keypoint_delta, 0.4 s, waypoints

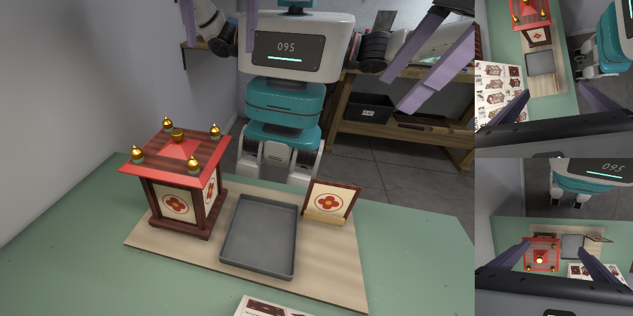R -38 103 535, 0 100 0, 93 0 -37, 128. L 281 143 378, -30 95 9, 29 0 96, 128. Base. Camera 552, 0 62 78, 100 -1 0

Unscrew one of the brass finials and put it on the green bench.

R492508498553499512449499489 B500500500
